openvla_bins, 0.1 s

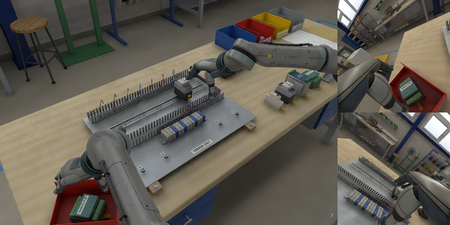R 105 -89 909, -14 68 72, -60 -64 49, 93, tips 15 -10 122, 21 104 119, 4 105 123, -13 106 120, -28 102 98. L -227 195 714, 0 74 67, 98 12 -13, 93, tips 15 9 122, 21 -103 119, 4 -105 123, -13 -106 119, -28 -102 98. Camera 766, 0 -74 -67

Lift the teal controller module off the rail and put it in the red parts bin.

128 128 128 128 128 128 255 128 128 128 128 128 128 128 128 128 128 128 128 128 128 128 128 127 127 128 128 128 254 128 128 128 128 128 128 128 128 128 128 128 128 128 128 128
